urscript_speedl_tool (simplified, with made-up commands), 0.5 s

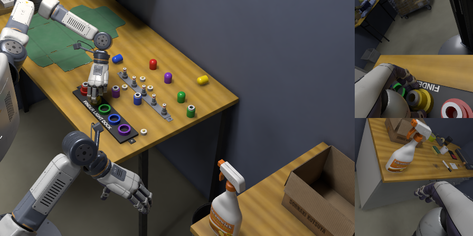R -82 1087 833, 0 100 0, 99 0 -12, 96, tips 15 -12 123, 21 106 124, 4 106 125, -13 107 122, -28 104 102. L -262 1349 1547, -2 100 0, 12 0 99, 39, tips 15 -20 124, 24 -74 126, 6 -74 126, -10 -40 61, -22 -40 55. Base. Camera 1393, 3 69 73, 100 -5 0

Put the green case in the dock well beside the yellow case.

right: speedl(in_tool([0.000, 0.000, 0.000, 0.00, 0.00, 0.00]), a=5)
right: rq_move(0)
right: set_thumb([0.000, 0.000, 0.000])
right: set_index([0.000, 0.000, 0.000])
right: set_middle([0.000, 0.000, 0.000])
right: set_ring([0.000, 0.000, 0.000])
right: set_little([0.000, 0.000, 0.000])
left: speedl(in_tool([-0.129, -0.001, -0.069, 0.00, 0.00, -0.35]), a=5)
left: rq_move(138)
left: set_thumb([0.000, 0.003, 0.000])
left: set_index([0.000, -0.003, 0.000])
left: set_middle([0.000, -0.003, 0.000])
left: set_ring([0.001, 0.001, 0.006])
left: set_little([0.001, 0.000, 0.006])
set_base([0.000, 0.000, 0.000])
